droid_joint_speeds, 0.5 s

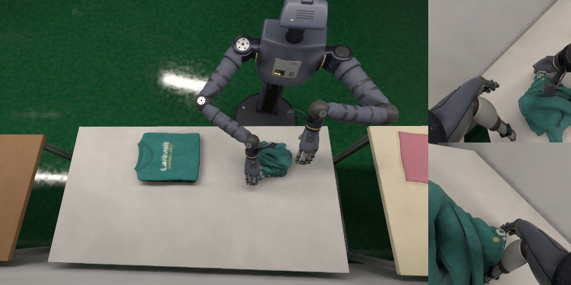R joints 71 30 -83 94 44 -64 55, 607 -67 843, 0 0 -100, 97 26 0, 96, tips 15 -12 123, 21 106 124, 4 106 125, -13 107 122, -28 104 102. L joints 92 38 -74 117 63 -96 73, 515 107 1051, 0 0 -100, -100 0 0, 96, tips 15 12 123, 21 -106 124, 4 -106 125, -13 -107 122, -28 -104 102. Torso joints 645. Base. Camera 909 -145 2107, -32 -12 -94, -19 98 -6

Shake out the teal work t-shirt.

[-0.02, -0.01, -0.01, -0.02, -0.03, 0.02, 0.01, 0.00, 0.000, 0.000, 0.000, 0.000, 0.000, 0.000, 0.000, 0.000, 0.000, 0.000, 0.000, 0.000, 0.000, 0.000, 0.000, 0.00, 0.00, 0.00, 0.00, 0.00, 0.00, 0.00, 0.00, 0.000, 0.000, 0.000, 0.000, 0.000, 0.000, 0.000, 0.000, 0.000, 0.000, 0.000, 0.000, 0.000, 0.000, 0.000, 0.000, 0.000, 0.000, 0.000]
